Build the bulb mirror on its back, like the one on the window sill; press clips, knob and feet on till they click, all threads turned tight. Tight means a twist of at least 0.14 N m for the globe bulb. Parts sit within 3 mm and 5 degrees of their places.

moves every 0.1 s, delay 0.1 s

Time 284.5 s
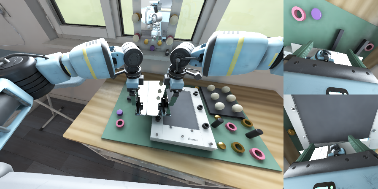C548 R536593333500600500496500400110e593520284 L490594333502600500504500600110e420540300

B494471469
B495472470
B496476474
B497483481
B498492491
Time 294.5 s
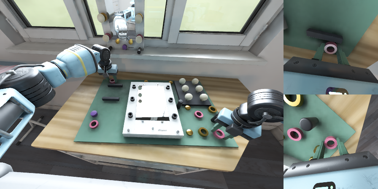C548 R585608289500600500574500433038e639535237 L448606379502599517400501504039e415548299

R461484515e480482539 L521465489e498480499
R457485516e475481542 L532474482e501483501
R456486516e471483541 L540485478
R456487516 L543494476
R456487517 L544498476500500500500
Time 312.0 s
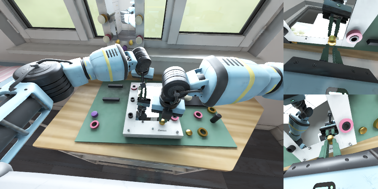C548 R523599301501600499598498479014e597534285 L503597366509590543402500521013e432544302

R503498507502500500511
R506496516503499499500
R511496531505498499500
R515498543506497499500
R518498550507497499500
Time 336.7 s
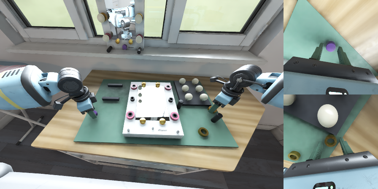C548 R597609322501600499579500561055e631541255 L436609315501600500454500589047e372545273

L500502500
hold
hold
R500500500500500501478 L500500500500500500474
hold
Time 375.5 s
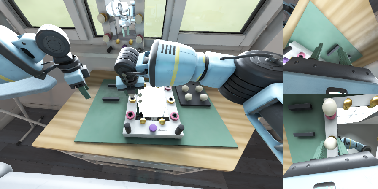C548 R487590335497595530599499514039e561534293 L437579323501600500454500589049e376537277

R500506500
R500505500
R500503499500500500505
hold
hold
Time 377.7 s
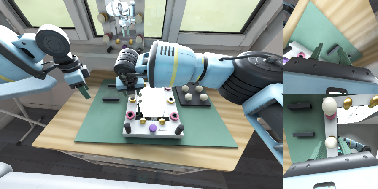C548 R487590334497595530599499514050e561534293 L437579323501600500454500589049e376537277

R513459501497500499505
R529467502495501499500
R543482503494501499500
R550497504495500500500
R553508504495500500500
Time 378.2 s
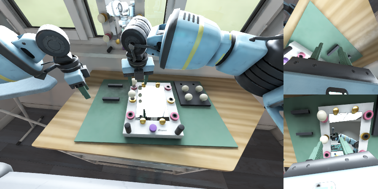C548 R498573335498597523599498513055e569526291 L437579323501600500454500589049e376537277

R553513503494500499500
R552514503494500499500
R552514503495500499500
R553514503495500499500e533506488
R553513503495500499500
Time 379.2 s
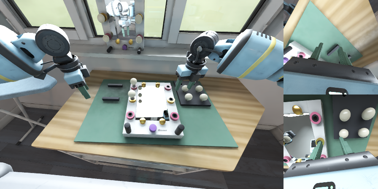C548 R555586338500600504599500514055e606535279 L437578323501600500454500589049e376537277

R524515502
R509513500499500499500
hold
hold
hold
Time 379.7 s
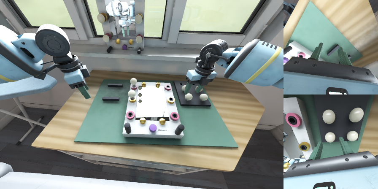C548 R567593339501600499599499514055e611539276 L437578323501600500454500589049e376537277

hold
hold
R499511500
R499521500
R500527500e499509501
R500526500
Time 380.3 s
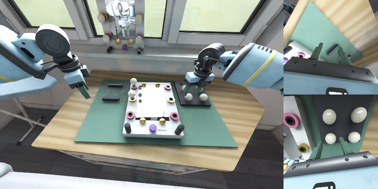C548 R567597339501600499599499514055e611541276 L437578323501600500454500589049e376537277

R500518500
R500508500
hold
R500500500
R500501500500500501479
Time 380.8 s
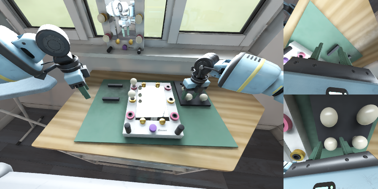C548 R567605339501600499599499514055e610544277 L437579323501600500454500589049e376537277

hold
hold
hold
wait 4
R500495500
R500487500
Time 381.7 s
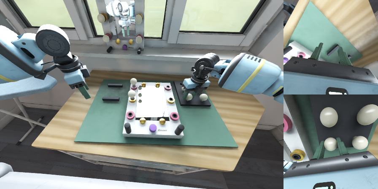C548 R567606339500600499599500514039e611544276 L437579323501600500454500589049e376537277

R496475498
R488465496
R476466491
R462476486500500499500
R453487483
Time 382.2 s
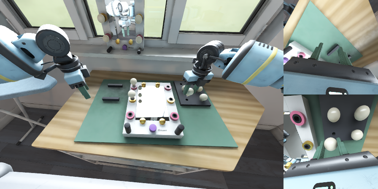C548 R562592337500600500599500514039e609538277 L437579323501600500454500589049e376537277

R451495482e479494513
R451498481e477493513
R450499481
R450499481
R450500481
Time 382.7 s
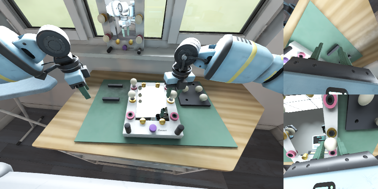C548 R532589326501600500599499514039e594535286 L437579323501600500454500589049e376537277

R450499481
R450499481
R451499481
R451499481
R452500482
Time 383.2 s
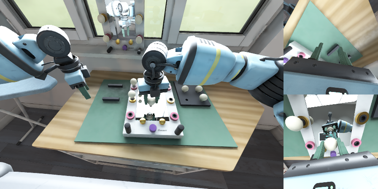C548 R508588317502600500599498514039e579535291 L437579323501600500454500589049e376537277

R453501483
R463504486
R479508492
R492508497
R498504499
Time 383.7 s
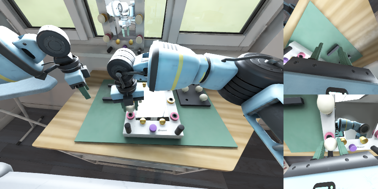C548 R487591309502600500599498513039e560536293 L437579323501600500454500589049e376537277

hold
R500500500
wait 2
R499502500
R498503499
R499504499
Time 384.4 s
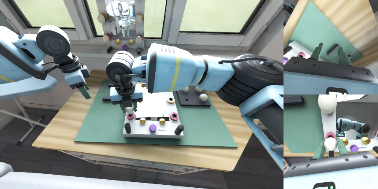C548 R486591309501600500599499514039e560536293 L437579323501600500454500589049e376537277

R500505500
R501506500
R500506500500502500500
R500504500500515500500e500497500
R500504500500530500500
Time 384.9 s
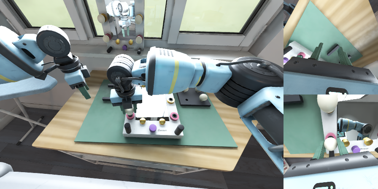C548 R486594309501600500599499512039e560538293 L437579323501600500454500589049e376537277

R500504500500536500500
R500504500500537500500
R500504500500538500500
R500504500500535500500
R500504500500522500500
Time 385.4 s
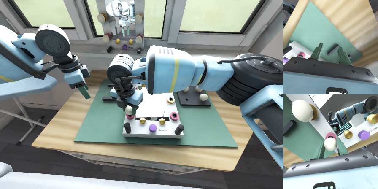C548 R486593309501600499588499452039e560536293 L437578323501600500454500589049e376537277

hold
hold
hold
R500500500
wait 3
R500501500500500500512
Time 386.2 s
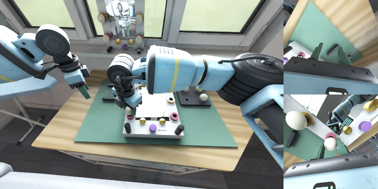C548 R486593309501600499577499436039e560536293 L437579323501600500454500589049e376537277

R500502500
R499503500
hold
R500500500 L501499501500499500500
R500498500 L505498504500496500500
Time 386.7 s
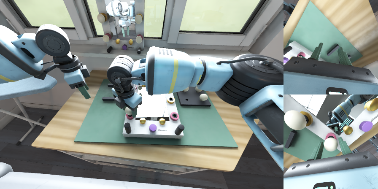C548 R486594309501600499577499436051e560536293 L437578323501600500454500589049e376537277

R500494500 L512497508500493500503
R500486500 L521498514500488500500
R501476501500499499500 L528500519500484500500
R503465502500494499500 L530501521500482500500
R510460503500488500505 L531501521500481500500
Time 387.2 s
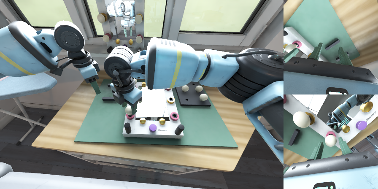C548 R486586309502600499578498437051e560533293 L447578330501600500436501577052e383536284

R524465507500484500500 L531501521500481500500
R536476511500482500500 L531501521500481500500e533494518
R543491513500481500500 L531501521500482500500
R547503513500481500500 L531500522501482500500
R548508514499481500500 L531501521501481500500
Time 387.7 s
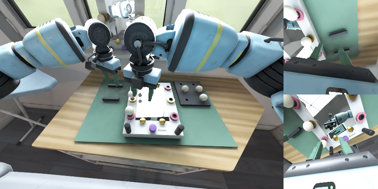C548 R503574314501600500594499465056e572527291 L464578342501600500413501550052e401535294

R547508514499481500500 L531500521500481500500
R546509513500481500500 L531501521500482500500
R547509514500481500500 L530501521501482500500
R547509514500481500500 L529502520501483500500
R547509514500481500500 L525504517500485500500
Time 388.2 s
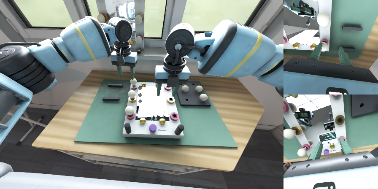C548 R529578321501600499600499500056e593532286 L481579353501600500401501517052e422535300

R547509514500481500500 L516508511500490500500
R547509513500482499500 L507508505501495500500
R546508514500482499500 L501505502
R546508514500481500500
R547509514500481500500e520503485 L500500500
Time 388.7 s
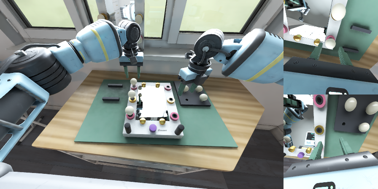C548 R557583329501600499592500538056e611537276 L487582357501600500400501503052e434536301

R547509514500481500500e518501485
R547509514500481500500
R546510513500481500500
R544511513500482500500
R537511511500485499500
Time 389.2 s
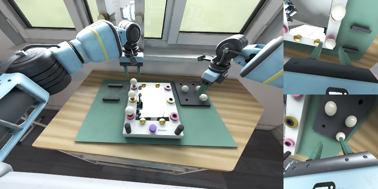C548 R580589336500600499576500565056e618539270 L487582357501600500400501504052e434536301

R521514506500490499500
R508512503
R502506501
R500502500
hold
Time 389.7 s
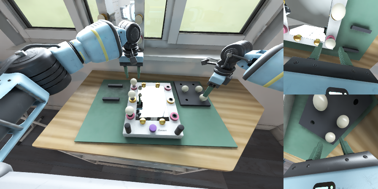C548 R589594338501600499568500574056e620542269 L487582357501600500400501504052e434536301

hold
hold
R499510499 L501509500
R499521499 L501519501
R500527499 L501525501
R500526500 L500524501e499509501
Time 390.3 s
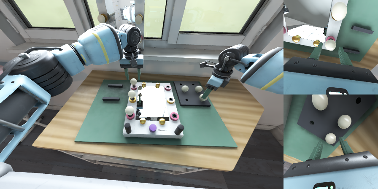C548 R588598338501600499568500574056e620544269 L487586357501600500400501504052e434538302

R500517499 L500517500
R500508499500499501479 L499507500500500500483
L500501500500501500500
R500501500500500500500 L500501500500505500500
L500501500500523500500
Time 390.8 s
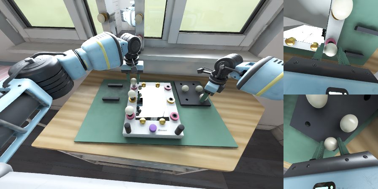C548 R588605337500600499567500574039e620547268 L487593357501600500400501504039e433540302

R500499500 L500501500500542500500
R500492500 L500501500500551500500
R499483500 L500501500500553500500e500498500
R494475497500496500500 L501501500500553500500
R487472492500491500500e502485498 L501501500500553500500
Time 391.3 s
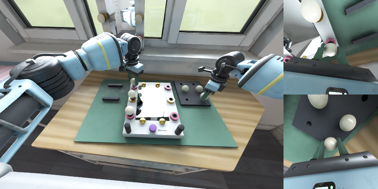C548 R588602337500600499567500574039e620545268 L487593357501600500428500570038e433541301

R480477487500486500500 L501501500500553500500
R474485484500483500500 L501501500500553500500
R471491482499482500500 L501501499500553500500e499499500
R470494481499482500500 L501501499500553499500
R470496481500482500500 L501501499500552499500
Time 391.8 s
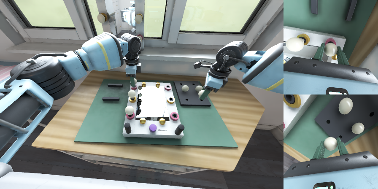C548 R577591330501600500546500589039e620540268 L487593358500600500519500598038e433541301

R470496481500482500500 L501501499500552500500
R470496480499482500500 L501501499500553500500e501498500
R470496480499482501500 L501501499500553500500
R469497481500482501500 L501501499500553500500
R469497481500482500500 L501501499500553499500
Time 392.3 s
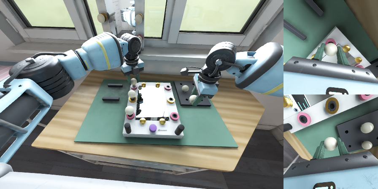C548 R560589320501600500513500599039e618540270 L487593358500600500592500538038e434541301

R470497481499483500500 L500501499500553499500e499499501
R470497481499483500500 L500501499500549500510
R471498482500483500500e486496511 L500501499500530500508
R474500484500484500500e488495509 L500500499500506499500
R483504489500490501500e491500506 L500499500500478499500
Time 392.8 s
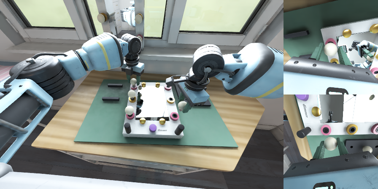C548 R542588309501600500477501597039e610538277 L487593357500600500590500455046e433541301

R492508495500495501500 L500500500500458500500
R498507498 L500502500499450500500
L500500500500448500500
L500499500500447500500e501497501
L500499500500451500500
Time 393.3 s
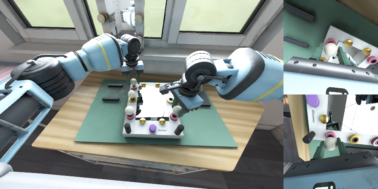C548 R538590307500600500470500595039e609540278 L487594357501600500597499525046e433542301

L500499500500470500500
R500500500 L500501500500489500500
hold
hold
R500502500 L500500500499479500500
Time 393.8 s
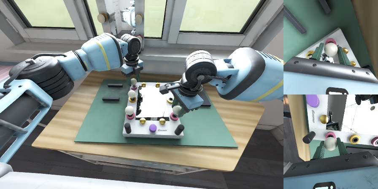C548 R538590307500600500470500595039e609540278 L487593357501600501575499566046e433541301

R501504500499500500500 L500500500499457500500
R501505500 L500500500500449500500e499498500
R500505500 L500500500500448501500
R500506500 L500499500500448500500
R500506500500503500500 L500500500500448500500
